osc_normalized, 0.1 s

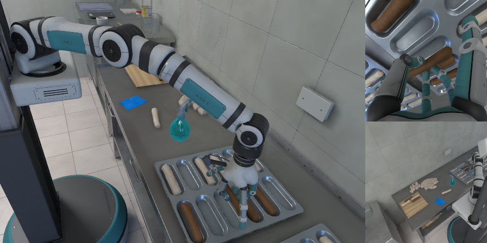R 525 -575 843, 0 0 -100, 100 -4 0, 21, tips 0 -18 147, 99 -32 140, 11 15 147, -11 15 146, -99 -32 140. Base. Camera 128 -948 1467, 38 72 -58, 91 -41 8

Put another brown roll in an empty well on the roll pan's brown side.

[0.006, 0.005, -0.067, 0.000, 0.000, 0.000, 0.91, 0.000, 0.000, 0.000, 0.000, 0.000, 0.000, 0.000, 0.000, 0.000, 0.000, 0.000, 0.000, 0.000, 0.000, 0.000, 0.000, 0.000, 0.000]
